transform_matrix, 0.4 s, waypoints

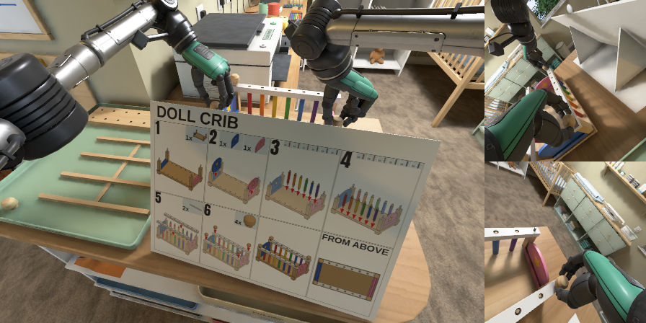R 613 -97 159, -1 0 -100, 49 -87 0, 21, tips 15 28 124, 24 64 125, 6 64 124, -10 43 56, -22 42 51. L 642 192 160, 3 -1 -100, 19 98 0, 21, tips 13 -29 124, 24 -64 125, 6 -65 125, -10 -43 56, -22 -42 51. Base. Head 11 34. Camera 171 18 455, 68 16 -71, 19 -98 -4
right matrix: 0.871 0.491 -0.007 0.613 0.491 -0.871 -0.004 -0.097 -0.008 0.000 -1.000 0.159; gripper: 0.021; thumb: 0.015 0.028 0.124; index: 0.024 0.064 0.125; middle: 0.006 0.064 0.124; ring: -0.010 0.043 0.056; little: -0.022 0.042 0.051
left matrix: -0.982 0.185 0.026 0.642 0.185 0.983 -0.005 0.192 -0.026 0.000 -1.000 0.160; gripper: 0.021; thumb: 0.013 -0.029 0.124; index: 0.024 -0.064 0.125; middle: 0.006 -0.065 0.125; ring: -0.010 -0.043 0.056; little: -0.022 -0.042 0.051
base: 0.000 0.000 0.000
head: 0.199 0.599

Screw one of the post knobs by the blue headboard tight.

right matrix: 0.792 0.611 -0.007 0.614 0.611 -0.792 -0.001 -0.099 -0.006 -0.003 -1.000 0.158; gripper: 0.024; thumb: 0.015 0.026 0.124; index: 0.024 0.066 0.125; middle: 0.006 0.066 0.125; ring: -0.011 0.043 0.056; little: -0.021 0.042 0.051
left matrix: -0.999 0.032 0.019 0.642 0.032 0.999 -0.002 0.193 -0.019 -0.001 -1.000 0.158; gripper: 0.024; thumb: 0.013 -0.027 0.124; index: 0.024 -0.066 0.125; middle: 0.006 -0.067 0.125; ring: -0.011 -0.043 0.057; little: -0.021 -0.042 0.051
